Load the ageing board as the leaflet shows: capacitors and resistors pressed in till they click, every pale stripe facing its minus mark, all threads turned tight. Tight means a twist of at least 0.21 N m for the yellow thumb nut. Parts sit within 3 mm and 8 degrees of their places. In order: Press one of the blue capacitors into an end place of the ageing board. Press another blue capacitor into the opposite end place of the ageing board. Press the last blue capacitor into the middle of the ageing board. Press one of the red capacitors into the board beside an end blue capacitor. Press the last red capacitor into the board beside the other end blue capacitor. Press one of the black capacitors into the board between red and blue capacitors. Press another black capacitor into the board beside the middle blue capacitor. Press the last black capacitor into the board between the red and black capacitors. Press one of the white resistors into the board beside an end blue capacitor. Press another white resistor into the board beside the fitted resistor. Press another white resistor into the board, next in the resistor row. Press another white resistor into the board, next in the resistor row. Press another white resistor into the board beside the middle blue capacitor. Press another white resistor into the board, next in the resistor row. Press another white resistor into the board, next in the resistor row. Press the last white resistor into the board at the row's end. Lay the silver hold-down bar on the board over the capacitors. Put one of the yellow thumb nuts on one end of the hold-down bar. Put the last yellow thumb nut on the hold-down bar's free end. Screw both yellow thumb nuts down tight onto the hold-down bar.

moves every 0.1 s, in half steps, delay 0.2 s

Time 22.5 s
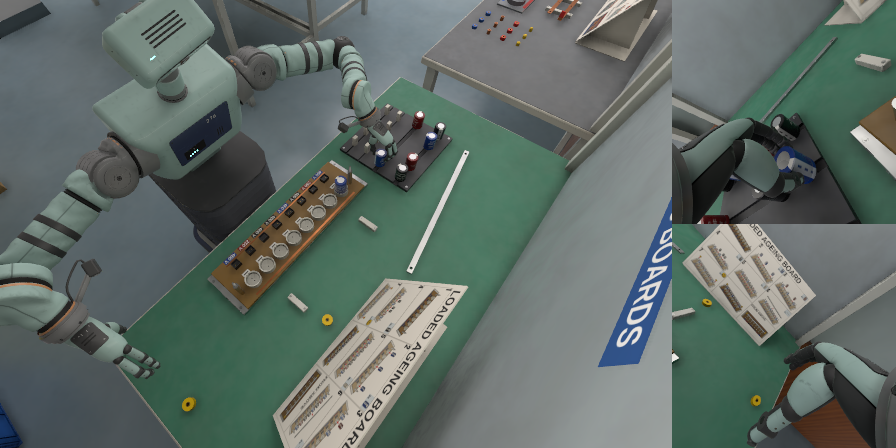C564 R404654264500600500577500436080t513490603i518589604m503590605e328653292 L527695408500600500413500550027t513480604i520440605m504441605e497667493

L427422426500514500500e546466413
L415444410500518500500e545478394
L411464403500522500500e537488378
L405480402498526501500e526498375
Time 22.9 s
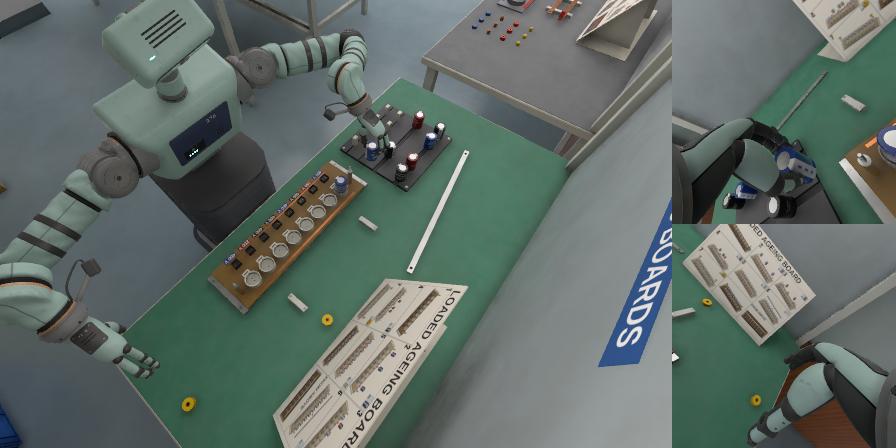C564 R404654264500600500577500436080t513490603i518589604m503590605e328653292 L516676397500600500417500556027t513481604i520441605m504441605e505656481

L401490400498530501500e516506370
L403498399498532501500e503514369
L403504399498534501500e490522371
L404508400498534501500e478530376
